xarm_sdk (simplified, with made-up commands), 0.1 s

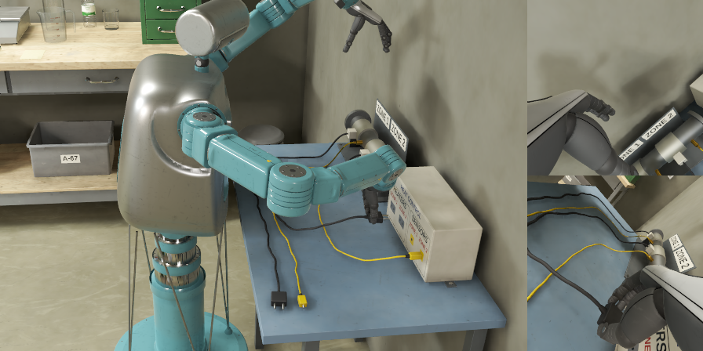R 510 -259 79, 10 -3 -99, 8 100 -2, 30, tips 15 26 124, 21 70 125, 4 71 125. L 555 98 413, 0 0 -100, -100 0 0, 96, tips 15 12 123, 21 -106 124, 4 -106 125. Base. Camera 39 -1667 953, 12 88 -47, 99 -12 3
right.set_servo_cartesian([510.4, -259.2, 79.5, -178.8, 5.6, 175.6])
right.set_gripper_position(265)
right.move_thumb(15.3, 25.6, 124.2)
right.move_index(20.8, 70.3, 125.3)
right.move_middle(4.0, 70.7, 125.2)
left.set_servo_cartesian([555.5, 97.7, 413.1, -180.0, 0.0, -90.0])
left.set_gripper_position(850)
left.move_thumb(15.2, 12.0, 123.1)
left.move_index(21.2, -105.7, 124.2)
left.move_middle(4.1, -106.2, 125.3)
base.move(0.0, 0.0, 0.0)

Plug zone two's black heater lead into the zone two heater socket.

right.set_servo_cartesian([531.7, -253.6, 63.5, -179.9, 6.6, 179.4])
right.set_gripper_position(136)
right.move_thumb(18.3, 53.8, 114.5)
right.move_index(20.2, 52.2, 120.2)
right.move_middle(4.4, 59.9, 121.4)
left.set_servo_cartesian([555.7, 97.6, 413.0, -180.0, 0.0, -90.0])
base.move(-0.1, 0.0, 0.0)
